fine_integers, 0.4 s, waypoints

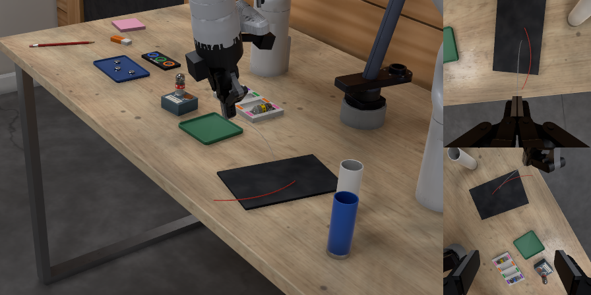R 376 53 334, -5 12 -99, 92 -39 -9, 85. L 445 183 200, -24 -12 -96, -3 99 -11, 0. Camera 963 1149 731, -41 -77 -49, -89 45 4
37620,5305,33381,-25208,-16547,-411,8529,44526,18301,20035,255,-28914,1704,0

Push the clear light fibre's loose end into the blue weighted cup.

37624,5306,33385,-25208,-16547,-413,8532,42264,21693,26009,5730,-30667,130,25
